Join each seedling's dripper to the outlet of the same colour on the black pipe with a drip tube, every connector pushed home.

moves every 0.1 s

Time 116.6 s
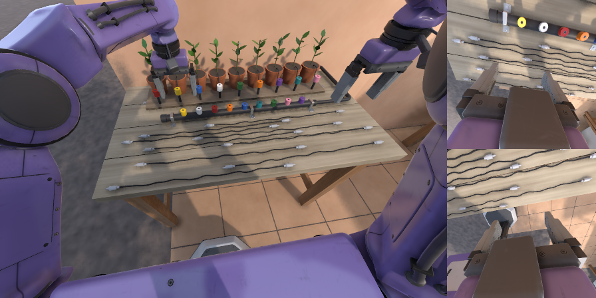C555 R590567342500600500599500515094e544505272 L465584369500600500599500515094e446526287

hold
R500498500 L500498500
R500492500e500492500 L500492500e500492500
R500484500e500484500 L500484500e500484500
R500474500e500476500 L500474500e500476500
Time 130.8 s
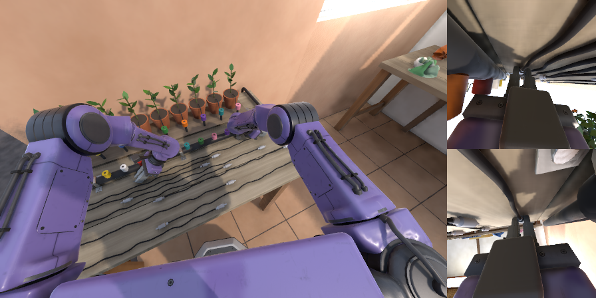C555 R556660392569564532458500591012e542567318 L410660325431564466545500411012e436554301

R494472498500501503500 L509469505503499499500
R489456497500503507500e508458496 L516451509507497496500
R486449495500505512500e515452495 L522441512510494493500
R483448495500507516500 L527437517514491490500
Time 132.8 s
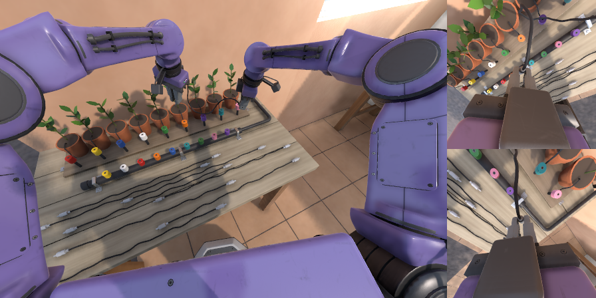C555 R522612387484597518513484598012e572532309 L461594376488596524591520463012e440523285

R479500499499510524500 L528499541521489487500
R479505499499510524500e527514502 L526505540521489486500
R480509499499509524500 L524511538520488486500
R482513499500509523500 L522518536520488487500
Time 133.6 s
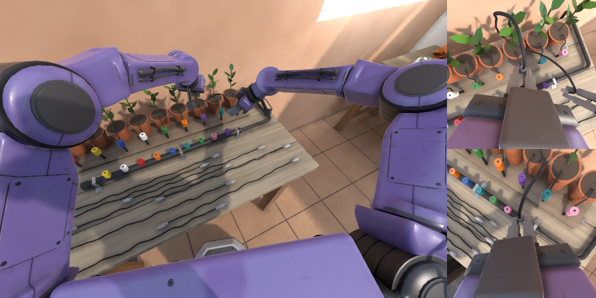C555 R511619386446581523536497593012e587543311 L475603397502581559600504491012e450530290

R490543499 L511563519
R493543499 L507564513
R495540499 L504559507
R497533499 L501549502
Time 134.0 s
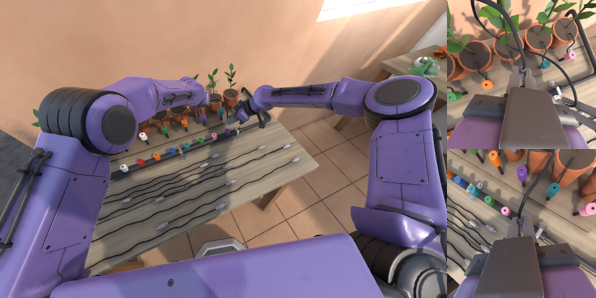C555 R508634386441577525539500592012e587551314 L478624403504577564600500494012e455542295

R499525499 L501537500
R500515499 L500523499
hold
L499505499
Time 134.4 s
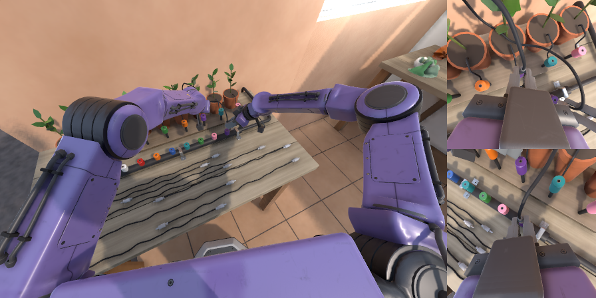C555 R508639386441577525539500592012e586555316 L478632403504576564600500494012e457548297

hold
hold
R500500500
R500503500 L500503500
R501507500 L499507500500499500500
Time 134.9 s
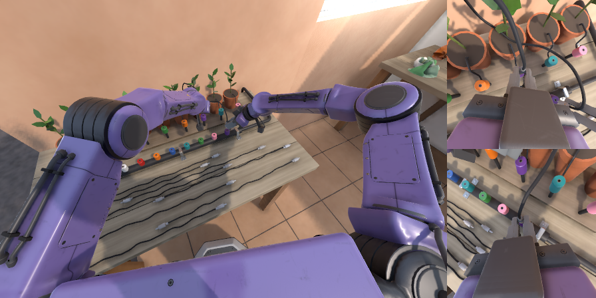C555 R508640386441577525539500592012e586555316 L478632403504577564600500494012e457548297

R501510500 L499509500
R501509500 L499509500
R500508500 L499507500
R500506500 L499505500
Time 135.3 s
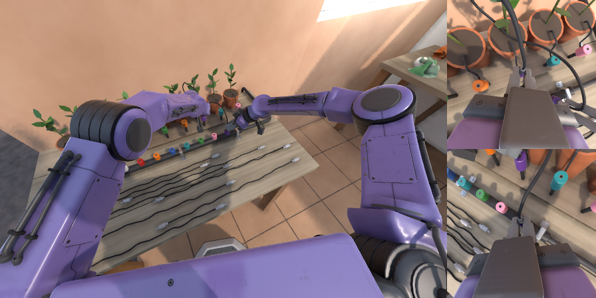C555 R508643386441577525539500592012e586557316 L477635403503577564600500495012e458550298

R500505500 L500505500
R500505500 L500505500
R500505500 L500505500
hold
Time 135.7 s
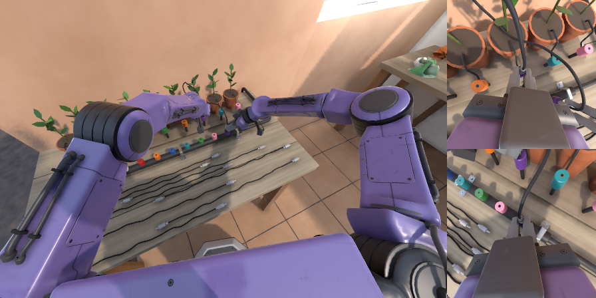C555 R508644386441577525539500592012e586558317 L477636403503576565600500495012e458551298

hold
hold
R500506500 L500507500
R500509500 L500510500498500500500
R500513500499500499500 L500515500497500500500
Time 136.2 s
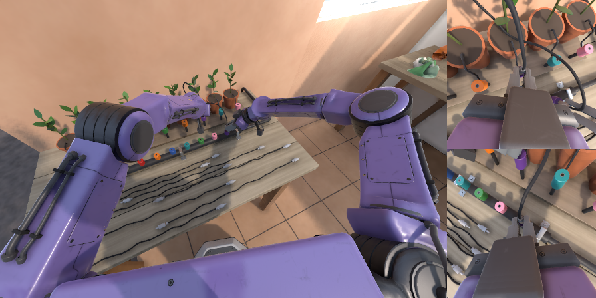C555 R508644386441576525539500592012e586559317 L477636403503576565600500495012e458551298

R500517500498500498500 L500519500496500500500
R499520500498500497500 L500522499495500500500
R499521500497500496500 L500524499
R499521500 L500524499494500500500
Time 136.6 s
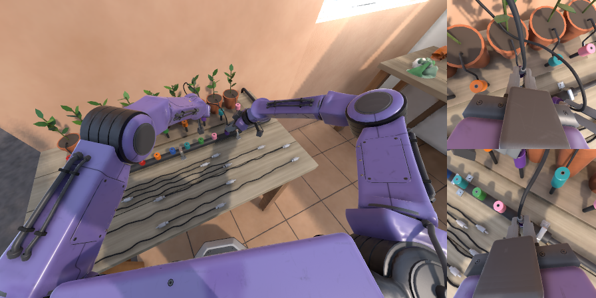C554 R508645388441576527540499592012e585560319 L477638405503576565600500495012e458554301

L500523499
hold
hold
R500509500498499499500 L501511500497501500500
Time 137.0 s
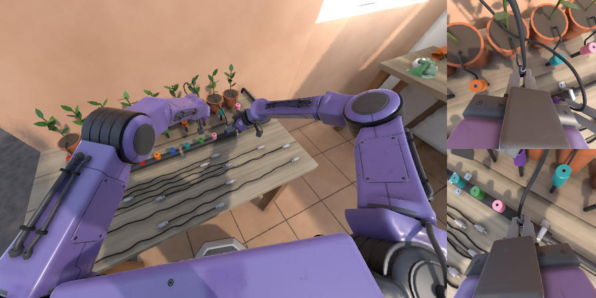C554 R508647388442577526540499592012e584561320 L477639405503576564600500495012e457555301

R500502500499499501500 L501503500499501500500
R500500500 L501500500
R500498500499499501518 L501499500500500500518
L501498500500500500500
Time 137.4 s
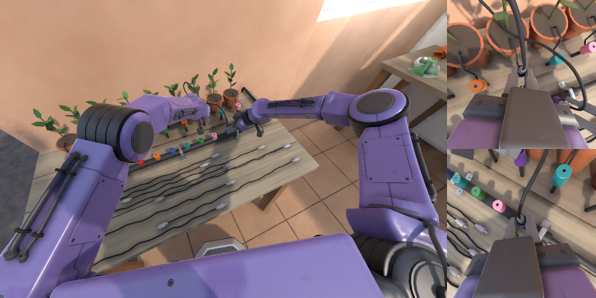C555 R508646386440576525539500592030e586560317 L477638403503577564600500495030e458552298

hold
hold
R501498499 L499499499
R504494498 L499495495
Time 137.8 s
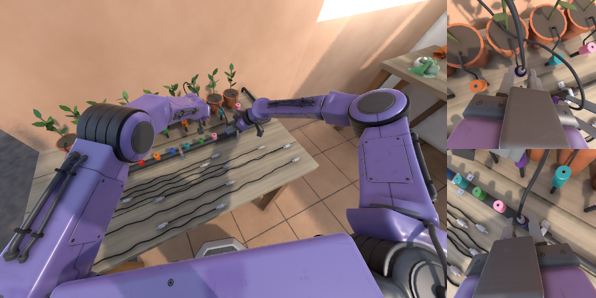C555 R508646386440576525539500592030e586560317 L477638403503577564600500495030e458552298

R509489496 L499489491
R514483494 L499482485
R516480493 L500480482
R512484493 L500484486
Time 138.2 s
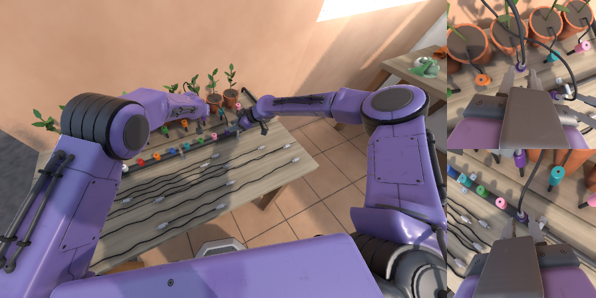C555 R512641384440576525539500592030e590556315 L477633399503576564600500495030e459545296

L500491492
R502497499
hold
hold
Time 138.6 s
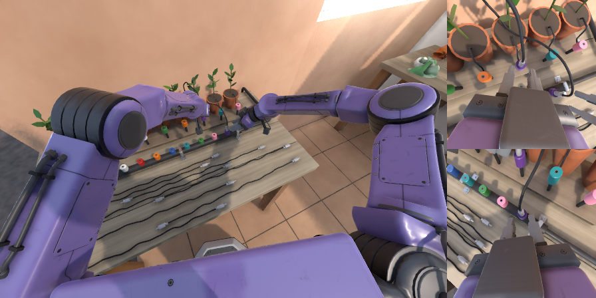C555 R513639384440576525539500592030e592554313 L477632397503577564600500495030e460542294

hold
R506495498 L498489489e495485494
R511489496500500499500 L496479478499501501500e490470487
R516484493499499494500 L492468464496504504500e480456480
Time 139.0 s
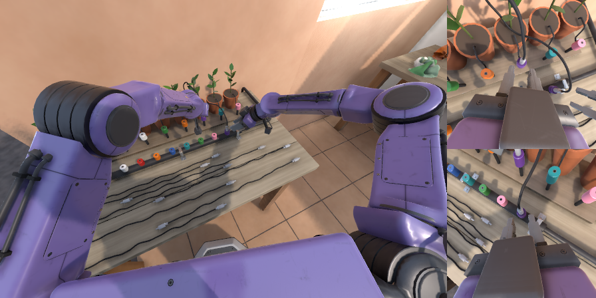C555 R515637383441577525539500592030e593554313 L476628394503577564600501495030e459539292

R519481489498498488492 L489463454491508509492
R519481487497497484500 L486465448488512512500
R519483486496496482500 L483469446486514514500
R518487485495496481500 L480476447485515515500
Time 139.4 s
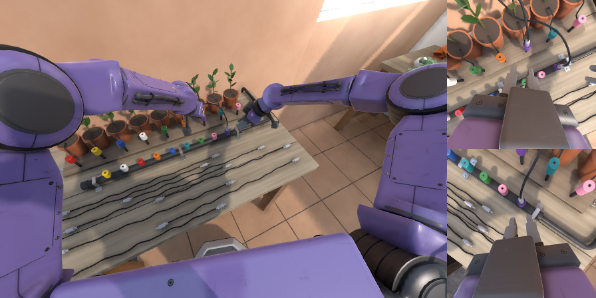C555 R521632380453586521535497593022e591543310 L472617378500584554598512482022e450524285

R517489485495496480500 L478481449484515515500
R516491483496496480500 L477486450484515515500
R514492482496496480500 L475490451484515515500
R513494481496496480500e477477493 L473493452485515516500
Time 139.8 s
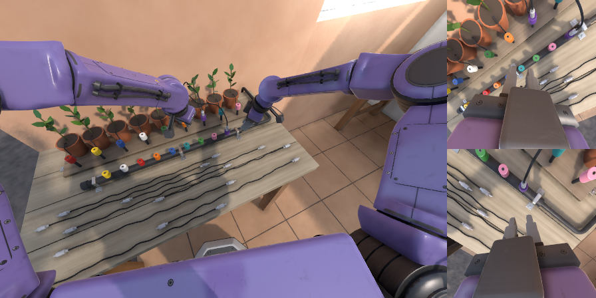C555 R526629374472595515530494595022e584534308 L465613363493591541590523464022e440516278

R512495480496496480500 L471496453485514516500
R511496480496496481500 L470499454485514516500
R511497480496496481500 L469501455484514515500
R510498479496496481500 L467503456484514515500e483494488
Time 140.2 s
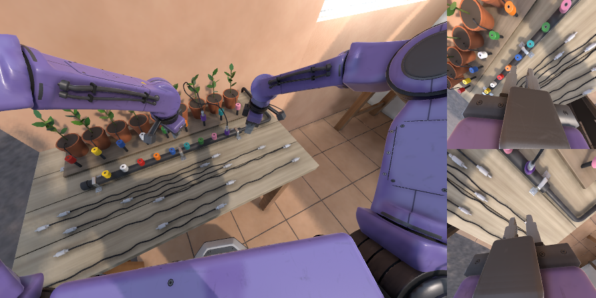C555 R529628369489599511525492596022e576528305 L457612350484594530581530449022e435512272

R509498478496496481500 L466505457484514515500e484495489
R508499477496496480500 L465507458484515516500e488496490
R508499476496496480500 L464508459485515516500e491496491
R507500475496496481500 L464510460485515516500
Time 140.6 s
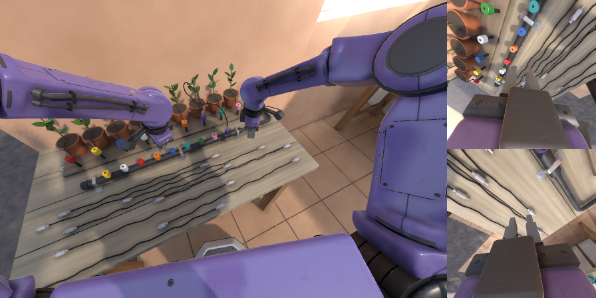C555 R532627362510599507519492598022e567523303 L446614337472594518566532432022e431510268

R507501475496496481500 L464511461485514516500
R506501474496496481500 L463512462485514516500
R506502474496496481500 L463512463485514515500
R506502474496496481500 L462513464485514515500
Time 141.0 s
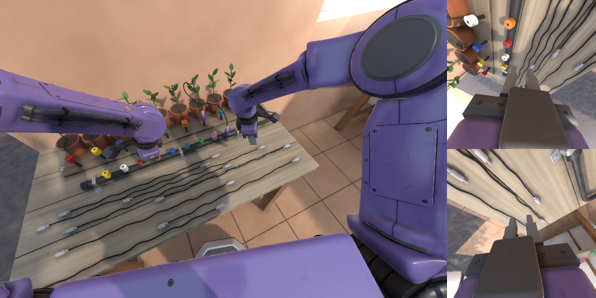C555 R535628352532595503513492599022e556521301 L433618323457590507546529416022e430509266

R505502474496496481500 L462514466485514515500e499501502
R505502474496496481500 L462515467485514516500e501503505
R504502475496496481500 L463515469485514516500
R504503475496496481500 L463515470485514515500
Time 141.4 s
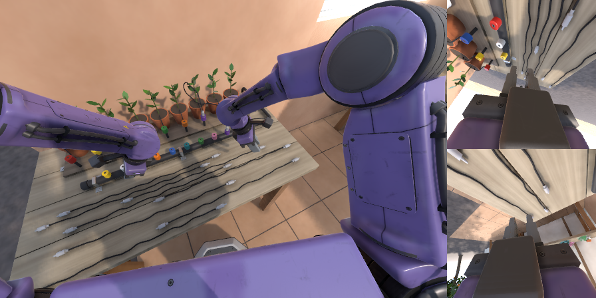C555 R536628345549587502508494600022e546521298 L422622314445583502530522407022e430510267

R503503476496496481500e472509497 L465515472485514515500
R503503477496496481500e478512502 L467514474486514515500
R502502479496497482500e484514506 L470513477487513514500
R502502482497497484500e486514506 L475511482488512513500
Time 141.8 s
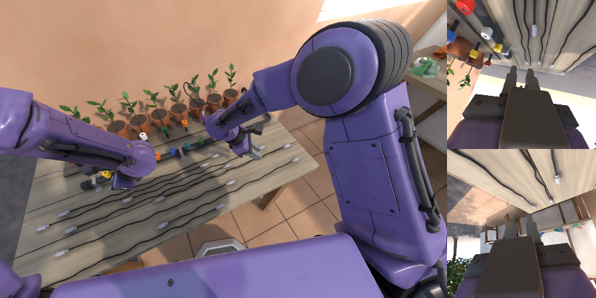C555 R537629337567574500502498600022e538524298 L411627305431572499511509401022e433512271

R501502486497497486500e487513505 L480509486489510511500
R501502489498498489500e490511505 L485507490491508509500
R501501492498498492500e494509505 L488505492494506507500
R501501494499499495500e498505504
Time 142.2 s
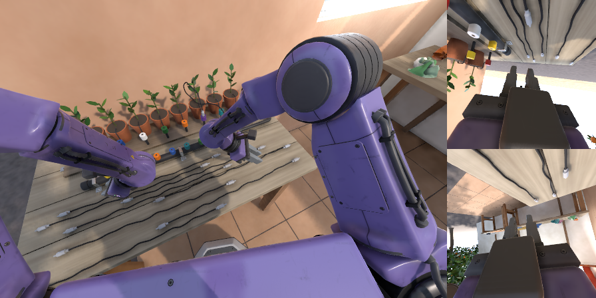C555 R537630334576565501499500600022e535528299 L405630302424565499502500400022e436515276

L497502497
hold
hold
hold
B500500501
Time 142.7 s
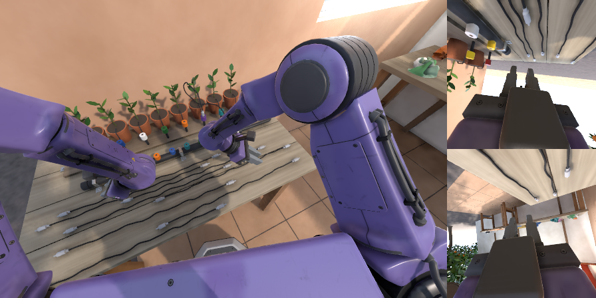C555 R537630333577564501499500600022e534528300 L405630301423564499501500400022e437515276

B500500509
B500500523
R499499500 L499500499 B500500541
R497499500 B500500556
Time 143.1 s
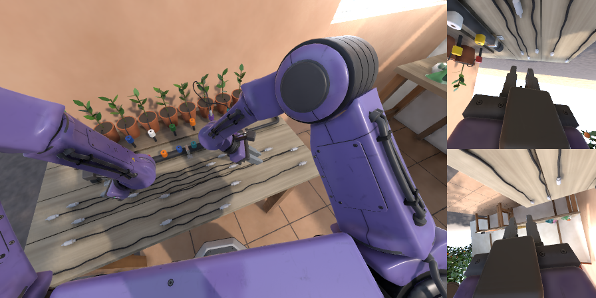C555 R537630333576564501499500600022e535528299 L405630301423564499501500400022e437515278

B500500567
L498500499 B500500573
B500500574
B500500570
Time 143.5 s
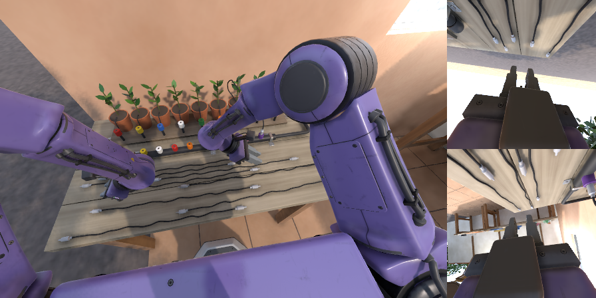C555 R537630333577564501499500600022e536528299 L405630301423564499501500400022e438515278

B500500563
B500500552
B500500537
B500500519
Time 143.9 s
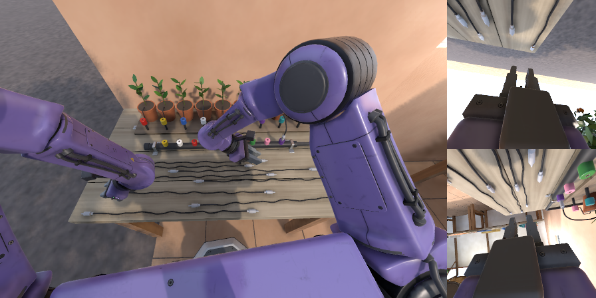C555 R537630333577564501499500600022e535528300 L405630301423564499501500400022e438515277

R502500500 L502500501
R503500500
L502500501
hold
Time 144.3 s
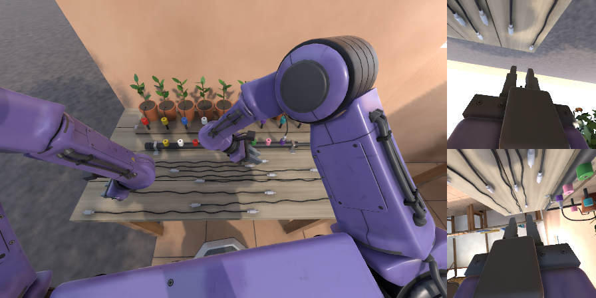C555 R537630333577564501499500600022e534528300 L405630301423564499501500400022e436515276

hold
L500500502
R499500504 L500500513
R499501509e505506508 L501501527
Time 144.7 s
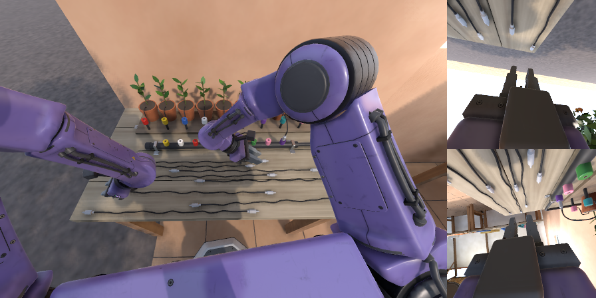C555 R537630333577564501499500600022e534528300 L405630302423564499501500400022e437516277

R497503515e508511513 L502503543
R495505519e507515515 L503505554
R494509521e503518514 L504508561
R493512522e502521515 L505512563
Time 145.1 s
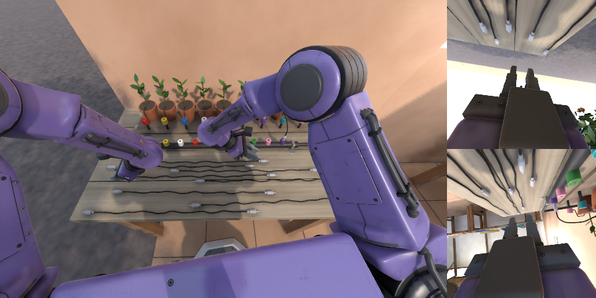C555 R536631338577564501499500600022e536532304 L406631317423564499501500400022e436521282

R494517521e504526518 L504517562
R495522520e503528518 L503522561
R498528518e500530516 L501528555
R501533516e497531514 L499533549
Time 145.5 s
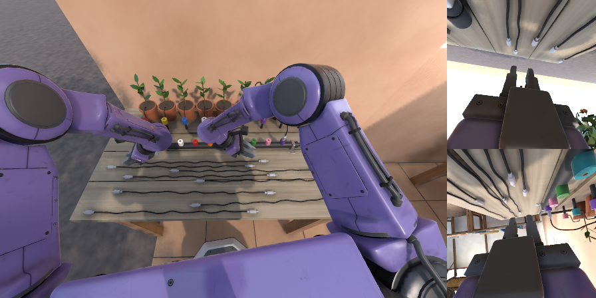C555 R534639346577564500499500600022e537541309 L406639338423564498502499400022e436533292

R504535512e498530512 L495536536
R506535508 L493535525
R507531505 L492531515
R507525502 L493525508
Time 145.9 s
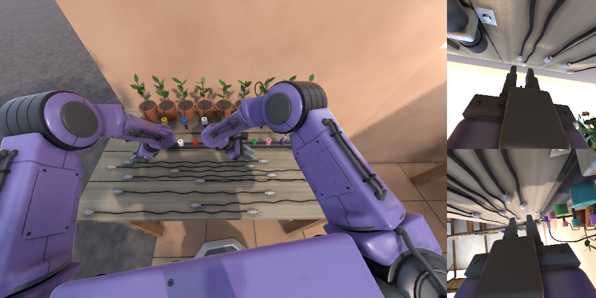C555 R536648348577564500499500600022e536550313 L405649346423564498502499400022e436546298

R505516501 L495517503
L498509501
hold
hold
hold
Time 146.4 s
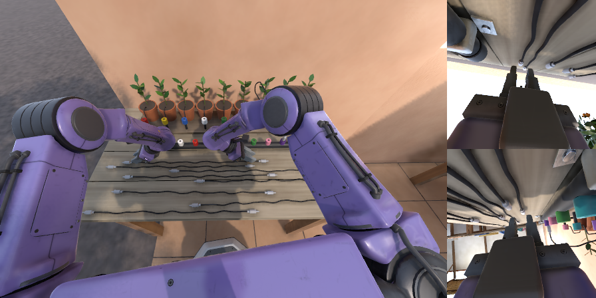C555 R537652349577564501499500600022e536553314 L404653347423564499501500400022e436550299

R510502500 L490502500
R520505501 L480504501
R529506502 L471506501
R531508502 L469507502500501500500e482506499
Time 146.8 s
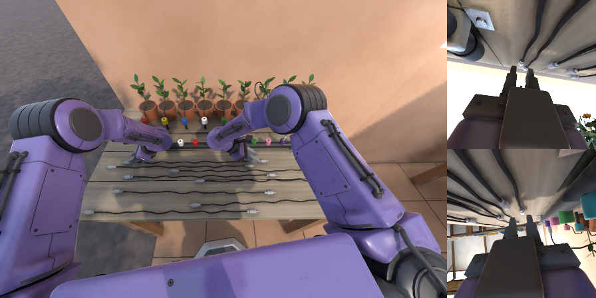C555 R542654349577564501499500600022e538552314 L399654347423564499501500400022e434550299

R528510502 L473510501e483509500
R523514501 L478513501
R515514500 L486514500
R508513500 L492512500
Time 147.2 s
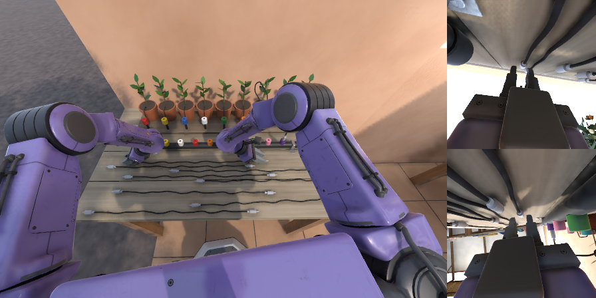C555 R549657350577564501499500600022e542553316 L391657348423564500500500400022e429554300

R504510500 L496510500
R501507500 L499507500
R500504500e502505502
hold
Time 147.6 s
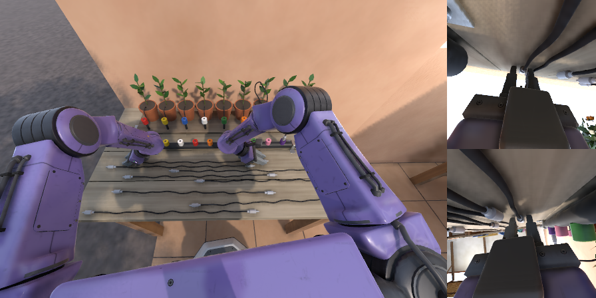C555 R550660350577564501499500600022e542555316 L390660348423564500500500400022e429556300

hold
R500500500500501500478 L500500500500500500478
hold
hold
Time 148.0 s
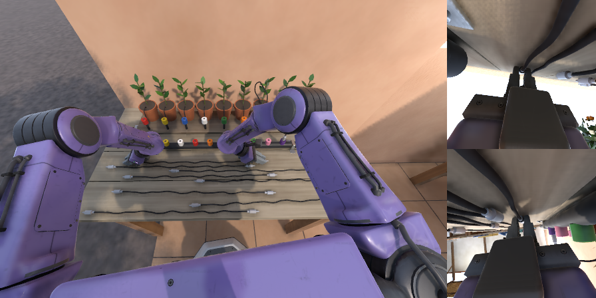C555 R550660350577564500500500600012e542556317 L390660348423564500500500400012e429556300

R501500500500500500500
hold
hold
R500500500
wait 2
R496485500500500501500 L503486500500500499500
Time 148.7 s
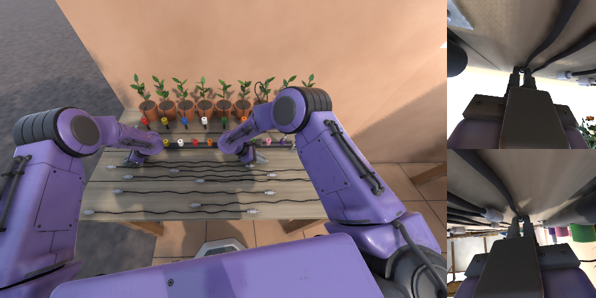C555 R550660350577564500500500600012e542556317 L390660348423564500500500400012e429556300

R492469501501501502500 L507472501501499498500
R485450503504504506500 L513456503503497493500
R480440505507507511500e517450486 L519449504505494489500e487454481
R474435508509509515500e522448483 L523447505507492484500e481454477
